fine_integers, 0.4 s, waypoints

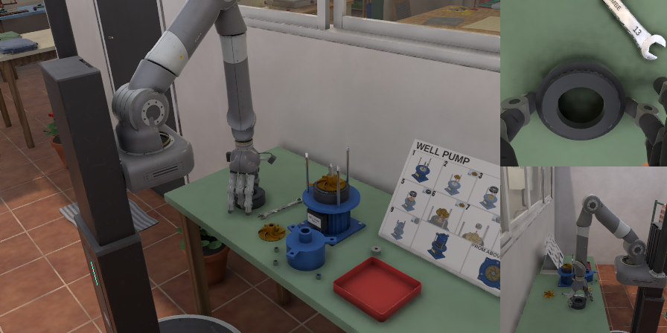R 392 54 32, 0 0 -100, -77 -64 0, 103, tips 0 -68 176, 30 94 176, 0 59 178, -30 94 176. Camera -330 -1245 891, 44 78 -45, 85 -53 -8
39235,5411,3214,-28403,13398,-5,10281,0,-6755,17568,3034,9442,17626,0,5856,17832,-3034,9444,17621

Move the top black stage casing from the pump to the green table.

39319,5344,3238,-28369,13390,-22,8998,0,-6765,17569,3034,9414,17638,0,5958,17884,-3034,9488,17653
